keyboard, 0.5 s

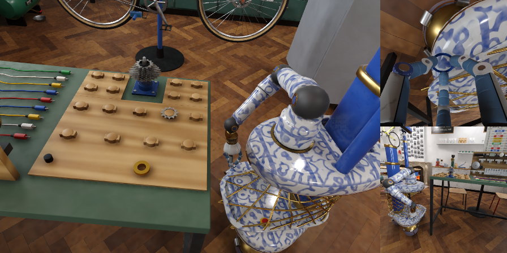R 318 1111 841, 19 96 -20, 66 -27 -70, 25, tips 0 -20 148, 18 10 148, -18 11 149. Base. Camera 1401, 5 71 70, 100 -8 0

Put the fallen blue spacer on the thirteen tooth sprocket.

> r20 x15
